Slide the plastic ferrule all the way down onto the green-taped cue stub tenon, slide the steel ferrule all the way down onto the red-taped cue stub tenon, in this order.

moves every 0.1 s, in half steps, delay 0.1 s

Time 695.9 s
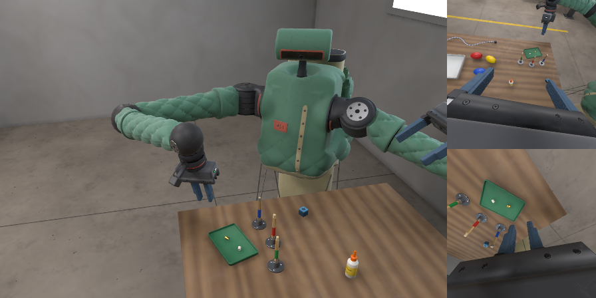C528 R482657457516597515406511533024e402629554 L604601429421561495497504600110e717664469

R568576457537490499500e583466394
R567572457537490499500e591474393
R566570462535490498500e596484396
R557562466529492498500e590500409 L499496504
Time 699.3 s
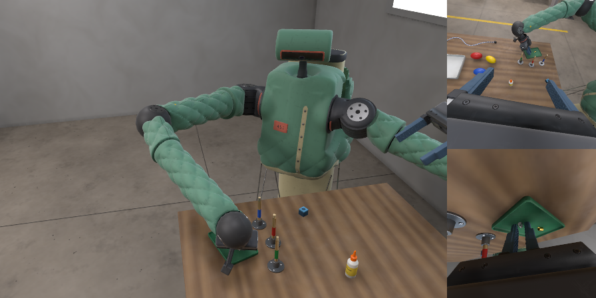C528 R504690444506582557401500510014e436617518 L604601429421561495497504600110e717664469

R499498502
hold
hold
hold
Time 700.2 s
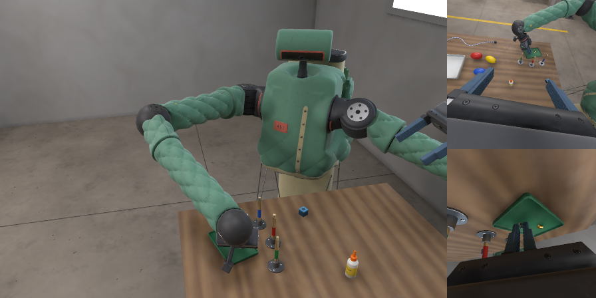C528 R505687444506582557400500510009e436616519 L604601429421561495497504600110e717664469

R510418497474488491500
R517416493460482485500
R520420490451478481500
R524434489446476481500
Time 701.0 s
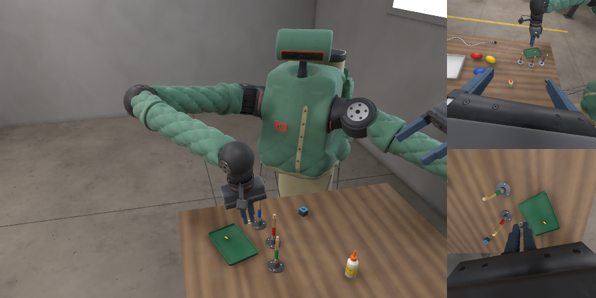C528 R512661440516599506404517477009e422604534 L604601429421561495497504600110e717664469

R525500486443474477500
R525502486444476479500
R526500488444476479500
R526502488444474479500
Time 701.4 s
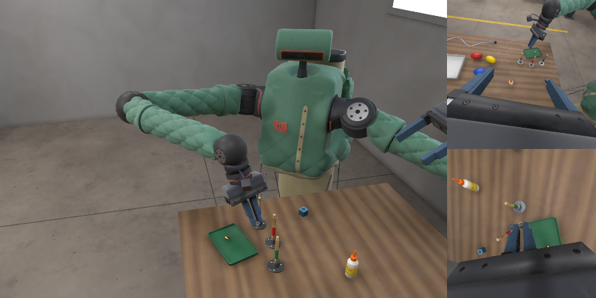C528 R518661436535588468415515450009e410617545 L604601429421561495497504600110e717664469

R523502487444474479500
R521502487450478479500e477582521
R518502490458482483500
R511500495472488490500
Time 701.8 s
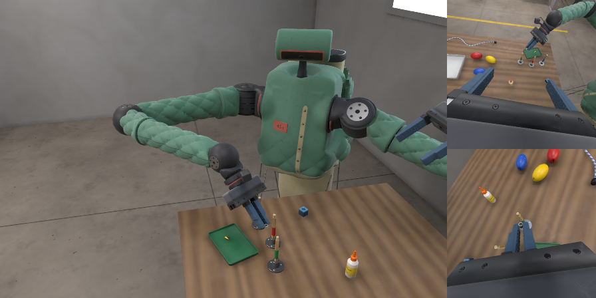C528 R523661433554565446427504432009e403633552 L604601429421561495497504600110e717664469

R508500500486494494500
hold
hold
hold
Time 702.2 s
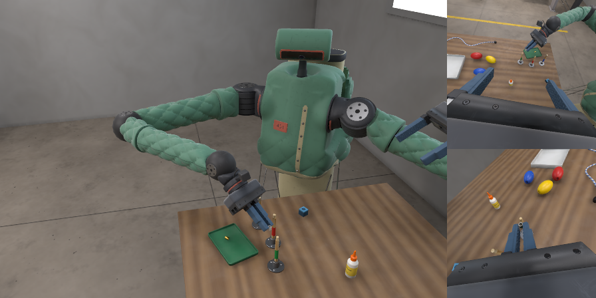C528 R524662432558557442430500429009e403636553 L604601429421561495497504600110e717664469

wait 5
R501496502
R504496499
R507498496498498501500
R508498493
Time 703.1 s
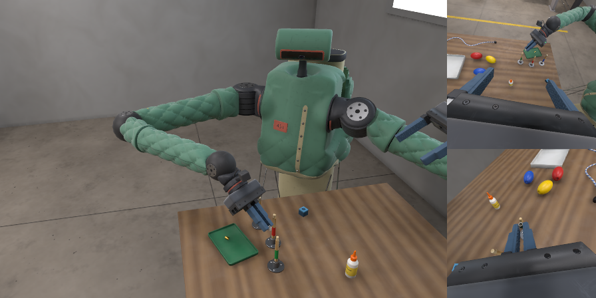C528 R525662432558557442430500429009e403636552 L604601429421561495497504600110e717664469

R508498493
R509498495
R509498495
R509498495
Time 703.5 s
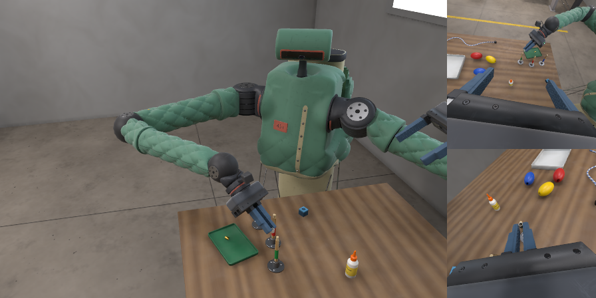C528 R527662430559557443430499428009e405636549 L604601429421561495497504600110e717664469

R509498495
R507498496
R505500496
R505502496
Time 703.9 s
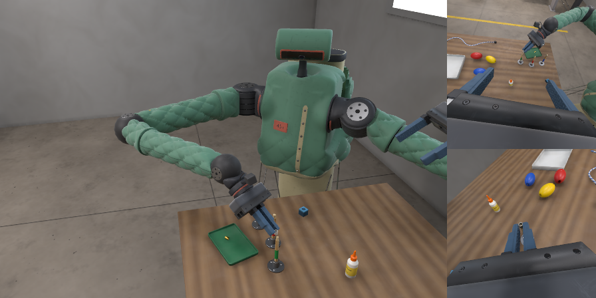C528 R529662428559557443430499428009e406637548 L604601429421561495497504600110e717664469

R504504499
R501504502
R499504504
R499504504
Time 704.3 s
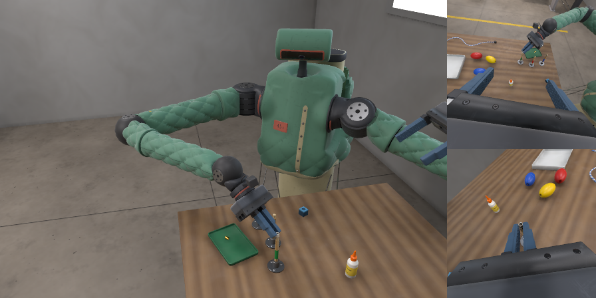C528 R529664427559557443430499428009e406638547 L604601429421561495497504600110e717664469

R499504504
R499504502
R499504502500500500500
hold
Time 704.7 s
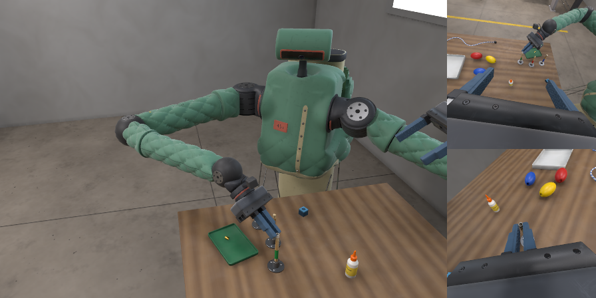C528 R529665428559557443430500428009e406638547 L604601429421561495497504600110e717664469

hold
hold
hold
R499500502
R499502502
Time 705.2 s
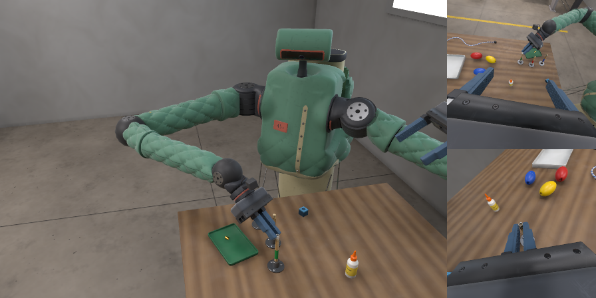C528 R529665427559557443431500428009e406639547 L604601429421561495497504600110e717664469

R499506502
R499506502
R499508502
R499510502
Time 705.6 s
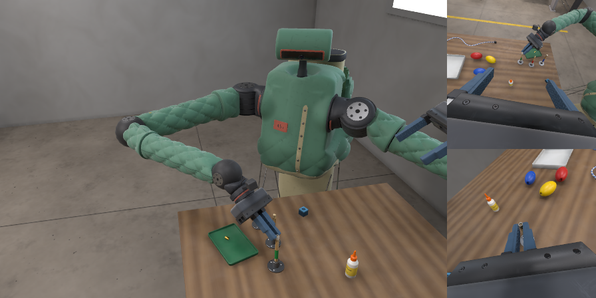C528 R529666427559556442430500428009e406640547 L604601429421561495497504600110e717664469

R499498502500500500500
hold
hold
hold
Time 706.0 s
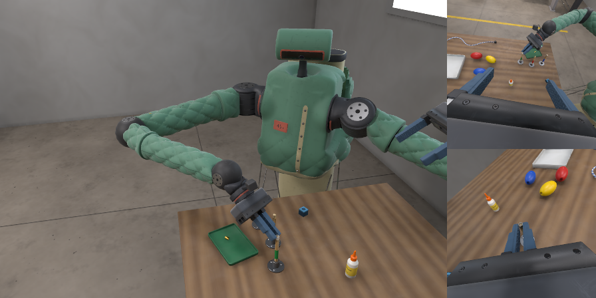C528 R529666427560556443431500428009e406640547 L604601429421561495497504600110e717664469

hold
hold
hold
R499498502501500502500
R499502502
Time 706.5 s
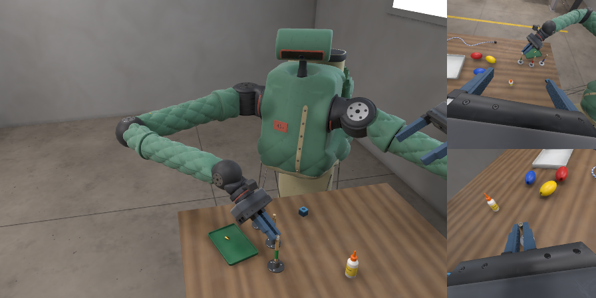C528 R529666427559556443431500428009e406640547 L604601429421561495497504600110e717664469

R499504502
R499504502
R499502502
R499504502
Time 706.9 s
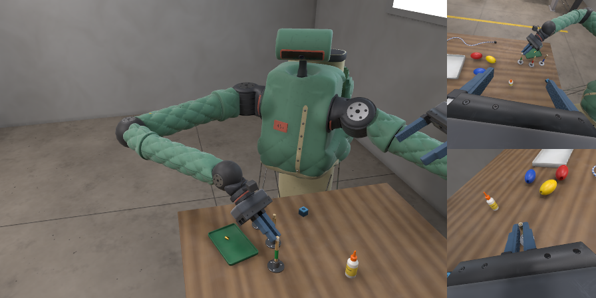C528 R529667427559557443431499428009e406640547 L604601429421561495497504600110e717664469

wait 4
R501502502
hold
R498502501
R496504501
R497502503
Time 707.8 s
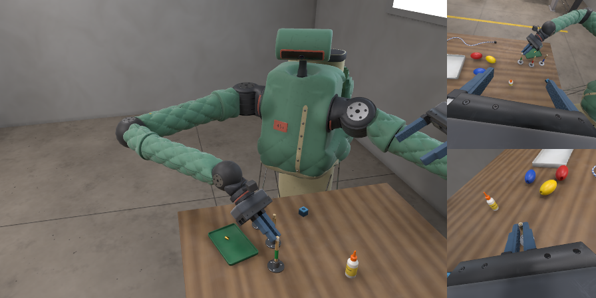C528 R529667427559557443431499428009e406640547 L604601429421561495497504600110e717664469

R499502504
R499504504
hold
R499502504
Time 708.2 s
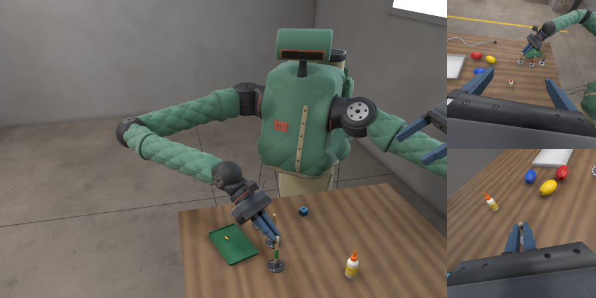C528 R529667427559556442431499428009e406640547 L604601429421561495497504600110e717664469

R501502504
hold
R501502502
R500504500502500499500
R499504502
R499502502
hold
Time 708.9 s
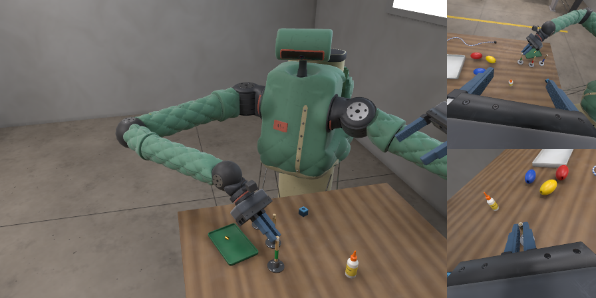C528 R529667427559556443431500428009e406641547 L604601429421561495497504600110e717664469

R497504503
hold
R499504504
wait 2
R499502502
R499502504
hold
R499504502500504500500
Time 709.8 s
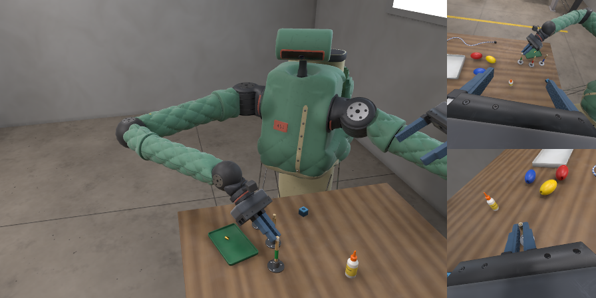C528 R529667427559556443431500428009e406641547 L604601429421561495497504600110e717664469

hold
R499502504501498502500
R499502504501492502500
R499504502
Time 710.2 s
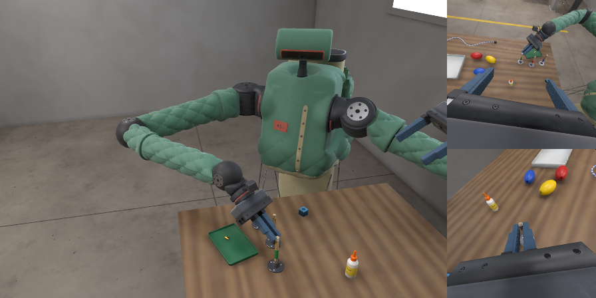C528 R529667427559556442431499428009e406641547 L604601429421561495497504600110e717664469

R499504502502502499500
R497504503502508501500
R499502504
R499504504501500502500
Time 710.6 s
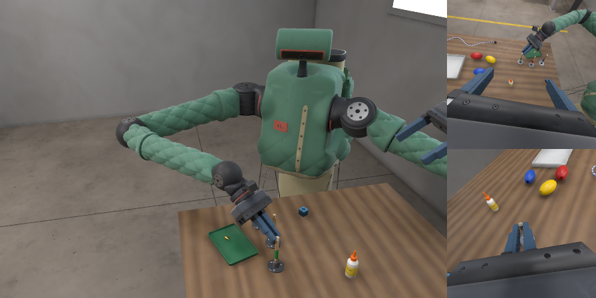C528 R529667427559556442430500429009e406641547 L604601429421561495497504600110e717664469

R497504503500494500500
R497504505
R500504506
R499502504501506502500
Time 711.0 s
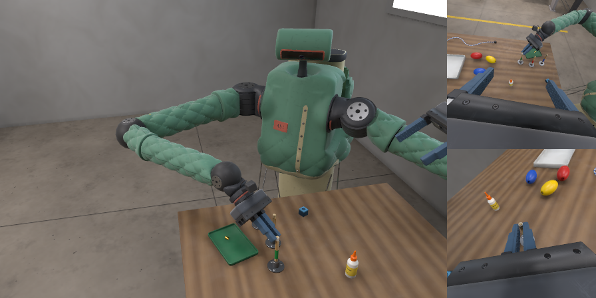C528 R529667427560556443432500427009e406641547 L604601429421561495497504600110e717664469

R499502504502508501500
R499504504502502501500
R500504506500494500500
R502504506500492500500
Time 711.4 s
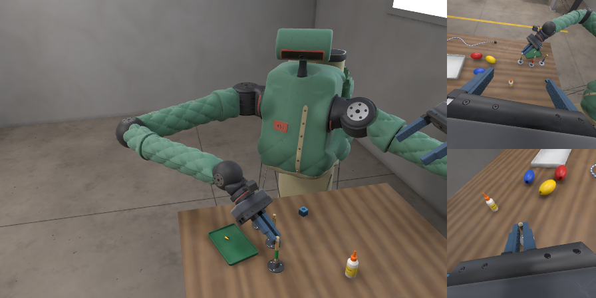C528 R529667427559556442430500429009e406641547 L604601429421561495497504600110e717664469

R501504504502498501500
R501502502502504501500
R499502502501506502500
R501504504
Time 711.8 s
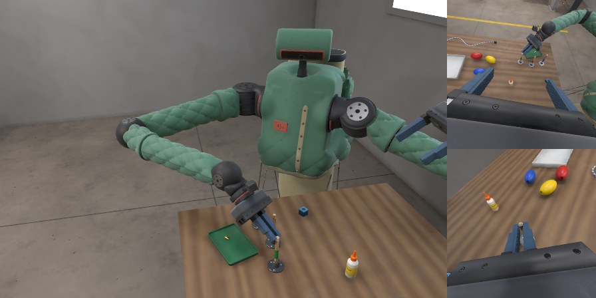C528 R529667427559556442430500428009e406641547 L604601429421561495497504600110e717664469

R501504502502496499500
R499504502502492499500
hold
R499504502501504502500
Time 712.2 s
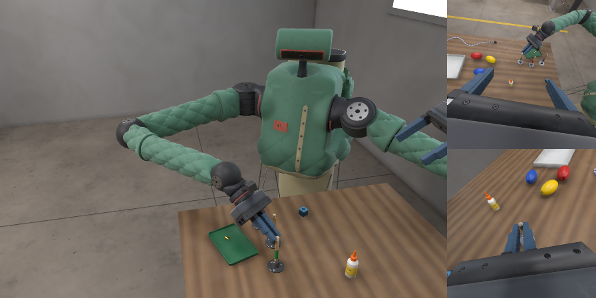C528 R529667427561556444432500426009e406641547 L604601429421561495497504600110e717664469

R497504503501508502500
hold
R499504504502500499500
R499504504502494501500
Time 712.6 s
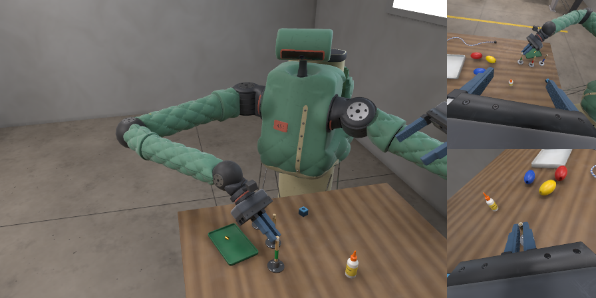C528 R529667427559556442430500428009e406641547 L604601429421561495497504600110e717664469

hold
R499504504501500502500
R499504502500506500500
R499504504502508499500
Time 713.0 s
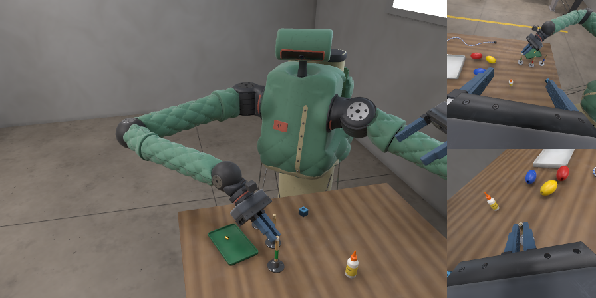C528 R529667427560556443431499428009e406641547 L604601429421561495497504600110e717664469

R499502504502502501500
R499504504501494502500
R499504502501492502500
R499504504502498501500
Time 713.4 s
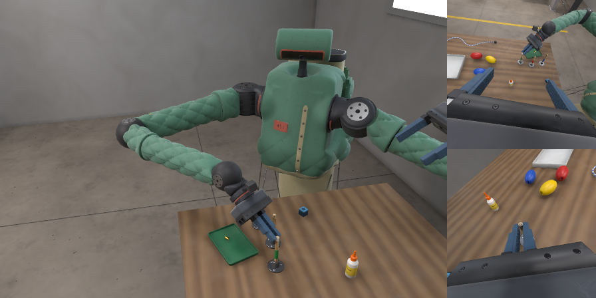C528 R529667427560556443432499427009e406641547 L604601429421561495497504600110e717664469

R499504504502506501500
R499502502500508500500
R499504502500502500500
R499504504502496501500
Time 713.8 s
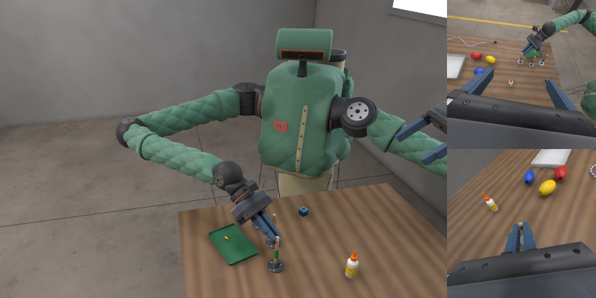C528 R529667427559556442430500429009e406641547 L604601429421561495497504600110e717664469

R499504504502494501500
R499504502
R497504503501504502500
R497504505501508502500
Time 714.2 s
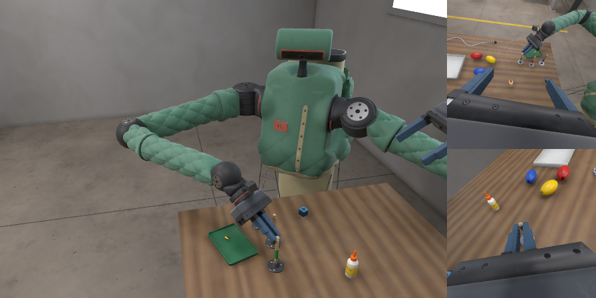C528 R529667427560556443431500428009e406641547 L604601429421561495497504600110e717664469

R499504504
R499504504502496499500
R497504505502492499500
hold
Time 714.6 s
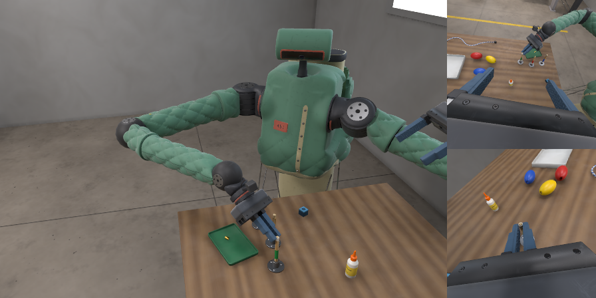C528 R529667427560556443431500427009e406641547 L604601429421561495497504600110e717664469

R500502506501502502500
R499504504501508502500
hold
R501502504502498501500
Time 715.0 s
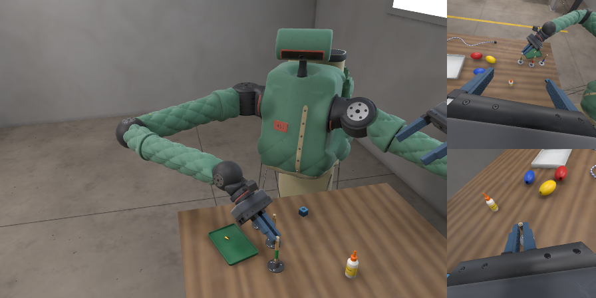C528 R529667427558556441429499429009e406641547 L604601429421561495497504600110e717664469

R501504504502492501500
hold
R499504502500500500500
R501504502501506502500
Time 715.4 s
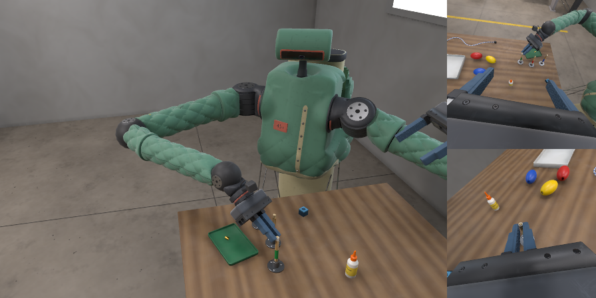C528 R529667427560556443432500427009e406641547 L604601429421561495497504600110e717664469

R498502501502508501500
R499504502502502501500
R499504502500494500500
R498504501500492500500
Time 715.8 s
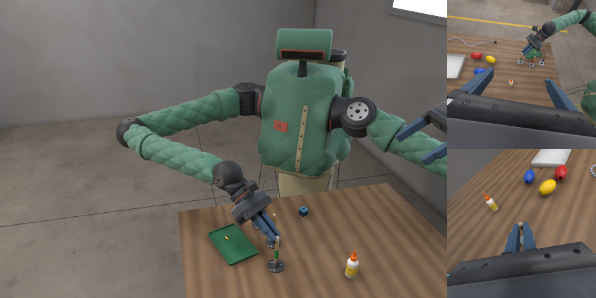C528 R529667427559556442430500428009e406641547 L604601429421561495497504600110e717664469

R497504503500498500500
R499504502501506502500
R499504502502508501500
hold
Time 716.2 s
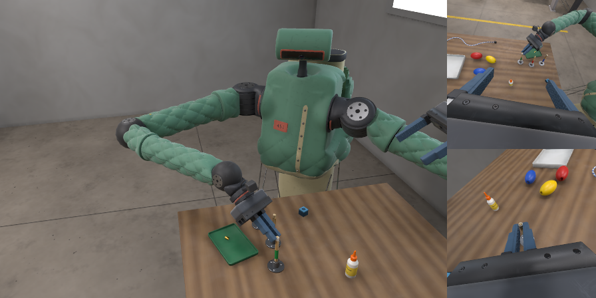C528 R529667427559556442430499428009e406641547 L604601429421561495497504600110e717664469

R499504504501498502500
R499504502501494502500
hold
R499504502502502499500
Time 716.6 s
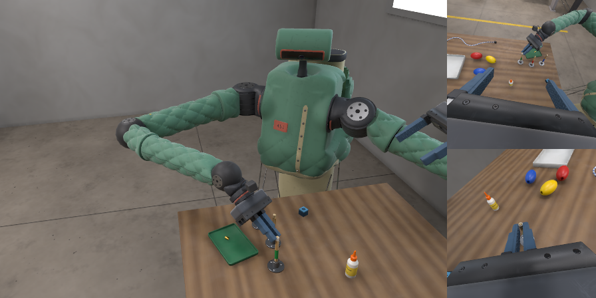C528 R529667427560556444432500427009e406641547 L604601429421561495497504600110e717664469

R499504504501508502500
R499502502501506502500
R499504502502498501500
R499504502502492499500
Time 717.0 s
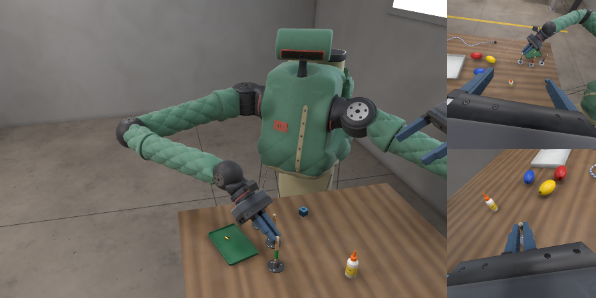C528 R529667427559556442430500428009e406641547 L604601429421561495497504600110e717664469

hold
R499504502501502502500
R499504502501508502500
hold
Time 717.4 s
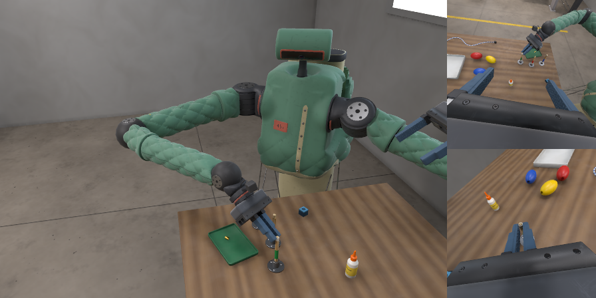C528 R529667427559556442430499428009e406641547 L604601429421561495497504600110e717664469

hold
R499502502502494501500
R499504502
R497504503
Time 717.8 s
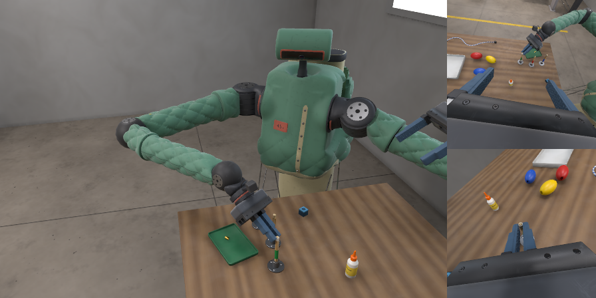C528 R529667427560557444432500427009e406641547 L604601429421561495497504600110e717664469

R497504505500506500500
R499504502501508502500
R499504504501504502500
R499504504502496501500
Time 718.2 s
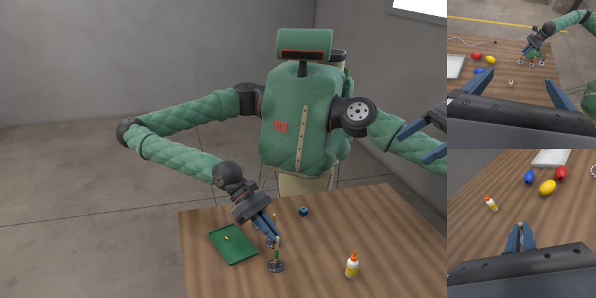C528 R529667427558556441429499429009e406641547 L604601429421561495497504600110e717664469

R499504504502492499500
hold
R501502504501504502500
R501502504501508502500
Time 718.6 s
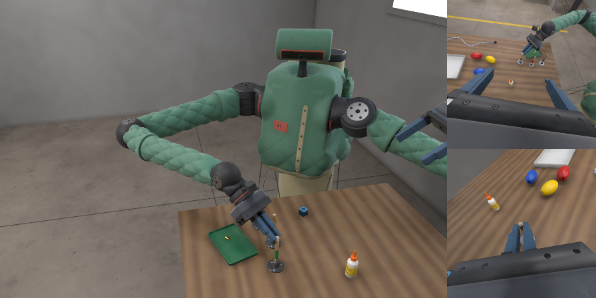C528 R529667427561556443432500427009e406642547 L604601429421561495497504600110e717664469

hold
R501504502502496501500
R501504502502492501500
hold
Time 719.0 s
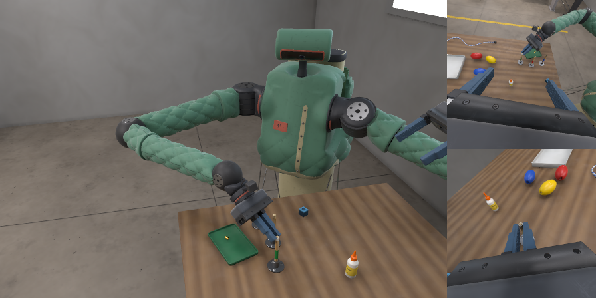C528 R529667427560557443431500427009e406641547 L604601429421561495497504600110e717664469

R501504502500502500500
R498504501500508500500
hold
R499504502501500502500
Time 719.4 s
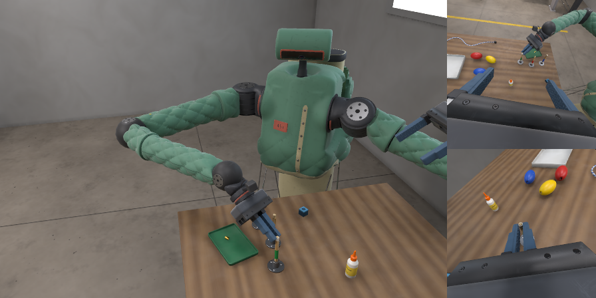C528 R529667427559556442430500429009e406641547 L604601429421561495497504600110e717664469

R499504502501494502500
hold
hold
R499504502501506502500
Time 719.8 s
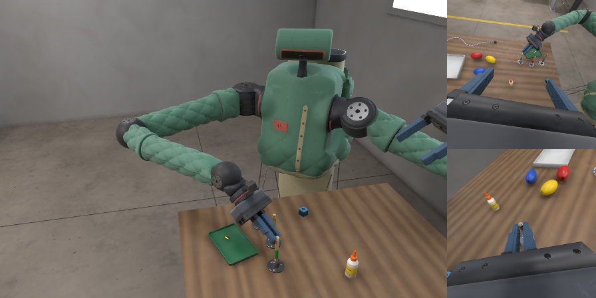C528 R529667427560556443432500427009e406641547 L604601429421561495497504600110e717664469

R499504502502508501500
R499504502502502499500
R501504502500494500500
R499502502501494502500
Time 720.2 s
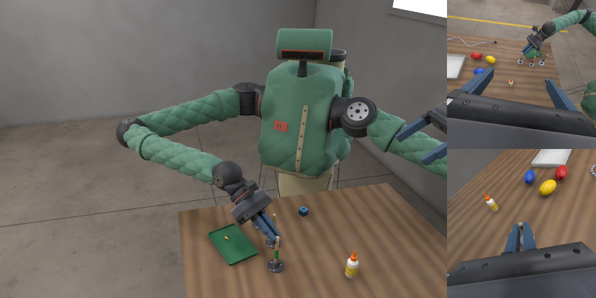C528 R529667427559556442430500428009e406641547 L604601429421561495497504600110e717664469

hold
R499504502501506502500
R501504502500508500500
hold
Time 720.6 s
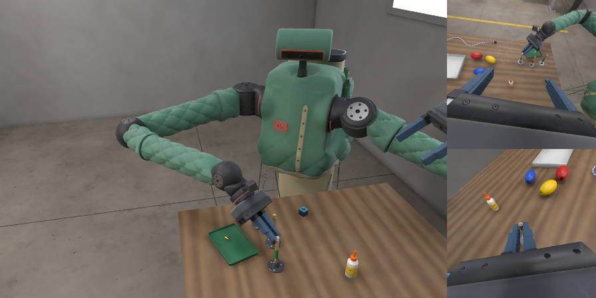C528 R529667427559556442430499429009e406641547 L604601429421561495497504600110e717664469

R499504502502496501500
R499504502502492501500
R501504502
R498504501500504500500
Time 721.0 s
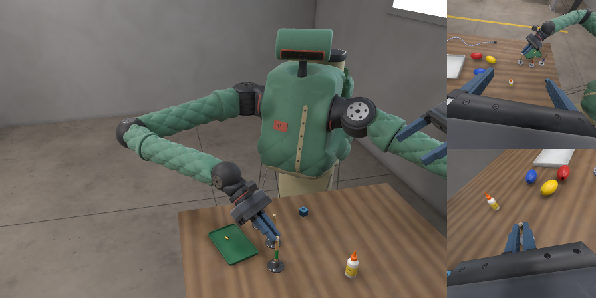C528 R529667427561556444432500427009e406641547 L604601429421561495497504600110e717664469

R498504501501508502500
R499502502
R499504502501500502500
R499504502500494500500
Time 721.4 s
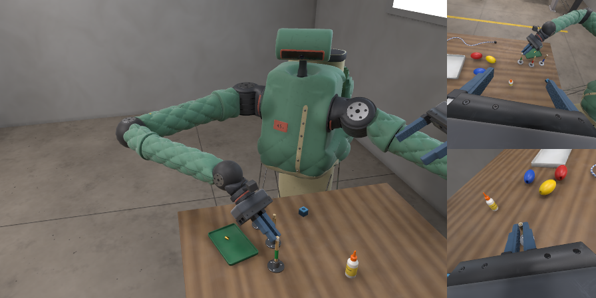C528 R529667427559557442430500429009e406641547 L604601429421561495497504600110e717664469

hold
R497504503501502502500
R499504504501506502500
R499502504502506501500
